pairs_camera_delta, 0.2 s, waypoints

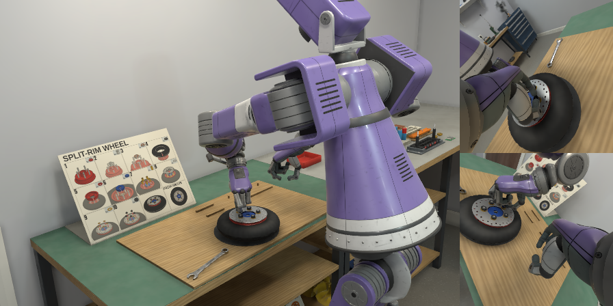R 184 94 1583, 5 95 31, -96 -4 27, 9, tips 17 30 106, 18 64 108, 6 43 74, -10 40 66. L 30 184 1497, 9 95 28, -17 -27 95, 2, tips 17 -35 105, 18 -60 108, 6 -45 63, -10 -43 56. Base. Camera 709, -5 -95 -31

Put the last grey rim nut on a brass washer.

R: position x=+0 y=+0 z=+0 grip=+1 thumb thumb_x=+0 thumb_y=+1 thumb_z=+0 index index_x=+0 index_y=+0 index_z=+0 middle middle_x=+0 middle_y=+0 middle_z=+0 ring ring_x=+0 ring_y=+0 ring_z=-1 | L: position x=+0 y=+2 z=+0 rotation rx=-3.5 ry=-8.6 rz=-7.0 grip=+2 thumb thumb_x=+1 thumb_y=+2 thumb_z=+0 index index_x=+0 index_y=-2 index_z=+0 middle middle_x=+0 middle_y=+0 middle_z=+0 ring ring_x=+0 ring_y=+0 ring_z=+0 | base forward=+0 left=+0 turn_left=+0.0
